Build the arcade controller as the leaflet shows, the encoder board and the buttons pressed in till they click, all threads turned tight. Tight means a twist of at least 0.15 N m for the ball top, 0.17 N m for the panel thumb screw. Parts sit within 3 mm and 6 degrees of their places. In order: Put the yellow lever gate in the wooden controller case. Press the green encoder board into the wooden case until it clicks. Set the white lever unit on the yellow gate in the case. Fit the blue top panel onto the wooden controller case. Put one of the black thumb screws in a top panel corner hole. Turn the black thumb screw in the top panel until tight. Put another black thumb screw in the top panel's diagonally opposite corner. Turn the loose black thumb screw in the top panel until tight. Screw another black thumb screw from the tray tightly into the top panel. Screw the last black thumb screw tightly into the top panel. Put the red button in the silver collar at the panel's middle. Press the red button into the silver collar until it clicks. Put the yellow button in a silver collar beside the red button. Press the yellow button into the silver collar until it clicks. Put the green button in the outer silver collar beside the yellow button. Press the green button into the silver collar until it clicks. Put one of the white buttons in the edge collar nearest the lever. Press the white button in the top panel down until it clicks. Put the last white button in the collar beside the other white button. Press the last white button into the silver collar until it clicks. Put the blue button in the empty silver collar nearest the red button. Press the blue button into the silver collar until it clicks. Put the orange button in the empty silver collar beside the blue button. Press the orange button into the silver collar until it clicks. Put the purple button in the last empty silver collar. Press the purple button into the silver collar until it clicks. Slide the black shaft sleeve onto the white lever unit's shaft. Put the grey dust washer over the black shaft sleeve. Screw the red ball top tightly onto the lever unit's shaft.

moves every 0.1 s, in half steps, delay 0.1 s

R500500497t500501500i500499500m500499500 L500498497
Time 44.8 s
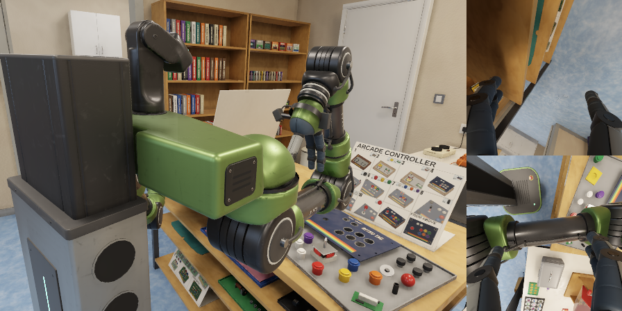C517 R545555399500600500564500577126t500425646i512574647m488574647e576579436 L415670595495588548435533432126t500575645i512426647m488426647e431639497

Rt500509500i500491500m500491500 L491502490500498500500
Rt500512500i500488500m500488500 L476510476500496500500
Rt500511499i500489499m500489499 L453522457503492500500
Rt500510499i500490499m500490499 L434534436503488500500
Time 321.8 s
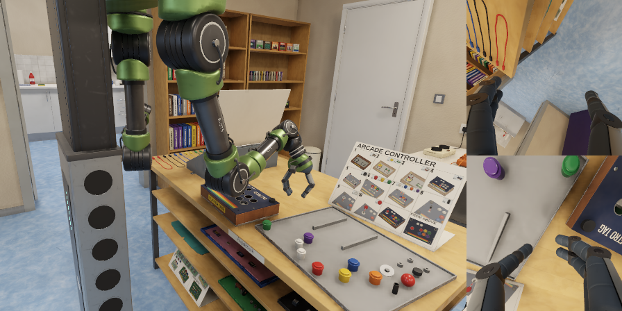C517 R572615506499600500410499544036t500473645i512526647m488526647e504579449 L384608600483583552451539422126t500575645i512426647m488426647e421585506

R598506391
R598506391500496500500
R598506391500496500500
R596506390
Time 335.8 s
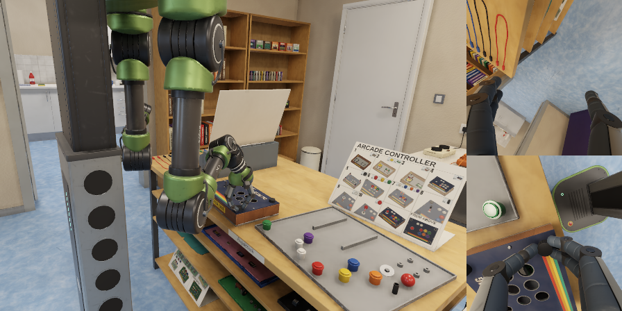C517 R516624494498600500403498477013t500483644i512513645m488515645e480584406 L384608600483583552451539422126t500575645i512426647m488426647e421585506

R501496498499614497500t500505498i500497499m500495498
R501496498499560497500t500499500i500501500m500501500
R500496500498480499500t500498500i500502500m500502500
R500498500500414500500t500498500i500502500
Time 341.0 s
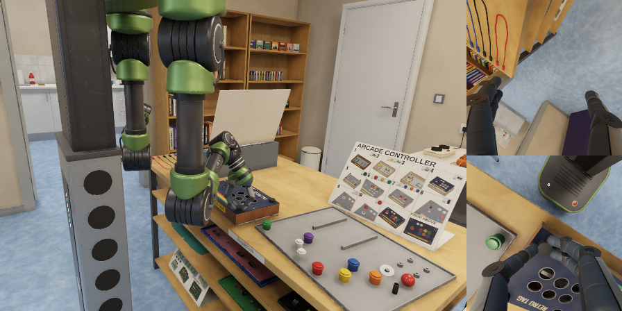C517 R515624494500600501406500534015t500483644i512514645m488516646e482585416 L384608600483583552451539422126t500575645i512426647m488426647e421585506

R500498500500394500500
R500498500500360500500
R501498498500348500500i500499499
R498498499503346499500
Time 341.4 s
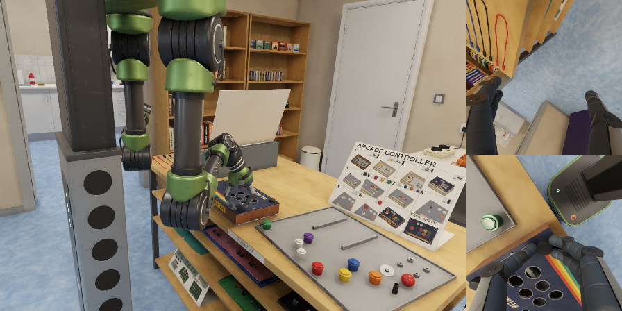C517 R515624494499600499402499480018t500481644i512516646m488517646e481585410 L384608600483583552451539422126t500575645i512426647m488426647e421585506

R500498500504362498500t500497501i500502501m500501501
R499498502506406499500t500507498i500495499m500494498
R502498501504468498500t500517494i500488496m500487496
R501500498503542499500t500522490i500483493m500483493
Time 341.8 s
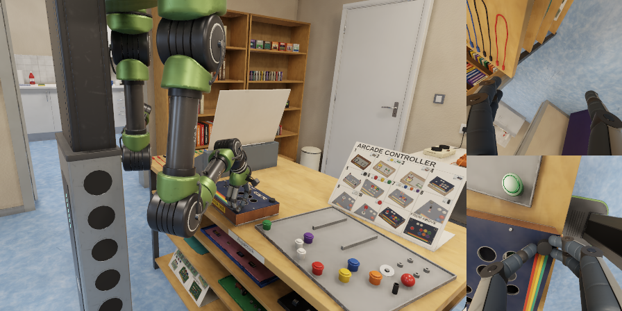C517 R515624494500600499438499422016t500482644i512514645m488515645e477583401 L384608600483583552451539422126t500575645i512426647m488426647e421585506

R499500497502598501500
R499498497500636500500t500520491i500484493m500484493
R499498497501652498500t500519492i500485494m500485494
R499498497499658497500
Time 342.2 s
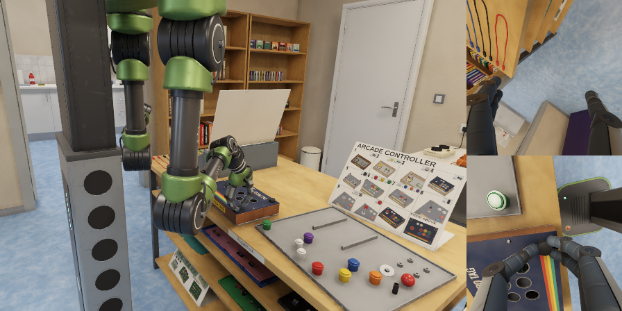C517 R516624494499600499408499461012t500484643i512513645m488514645e479584404 L384608600483583552451539422126t500575645i512426647m488426647e421585506

R499498497499650497500
R499498497499608497500
hold
Rt500518492
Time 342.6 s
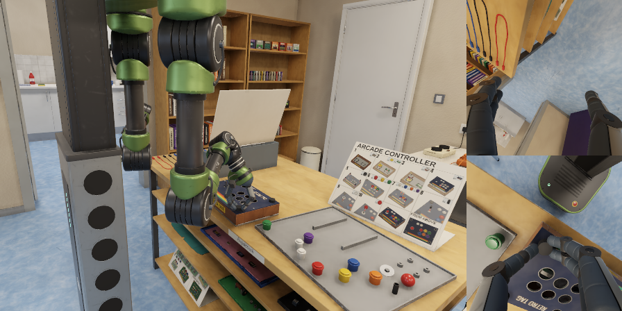C517 R516624494500600501406500534013t500484643i512513645m488514645e482585416 L384608600483583552451539422126t500575645i512426647m488426647e421585506

Rt500517493m500486495
Ri500486495
Rt500516493
Rt500508497i500493498m500493498
R501498498500496500500t500499500i500500499m500500499
R501500498500466500500t500498500i500501500m500502500
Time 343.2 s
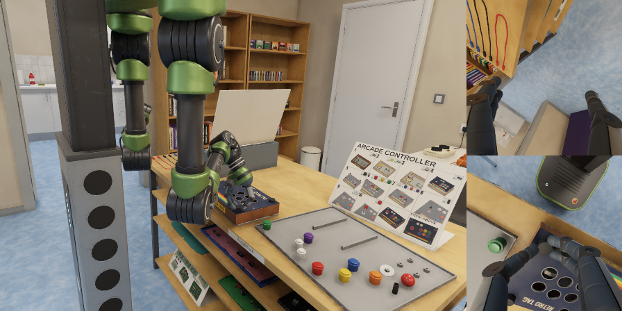C517 R515624494500600500408500539014t500483644i512514646m488515646e483585418 L384608600483583552451539422126t500575645i512426647m488426647e421585506

R501500498500418500500t500498500i500502500m500502500
R500500500500376500500
R498500499500352500500
R498498499503346499500i500499499
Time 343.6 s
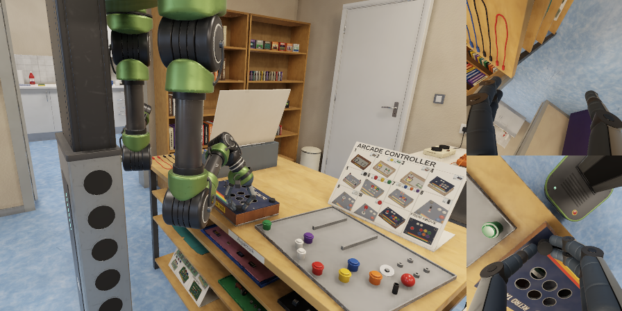C517 R516624494499600499400499506018t500481644i512516646m488517645e482585412 L384608600483583552451539422126t500575645i512426647m488426647e421585506

R498498499503346499500
R500498500504374498500i500499500
R499498502504422498500t500510497i500493498m500492498
R500498500504490498500t500519493i500486495m500485495
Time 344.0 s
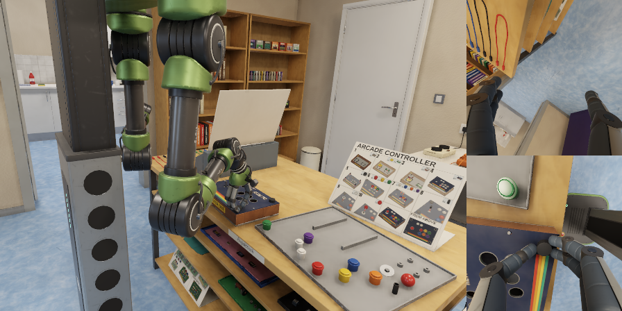C517 R515624494500600498433499425018t500480644i512515645m488517645e477583402 L384608600483583552451539422126t500575645i512426647m488426647e421585506

R498498499502560501500t500520491i500484494m500484494
R499498497502612501500t500520491i500484494m500484494
R499498497502642501500
R499498497501656498500
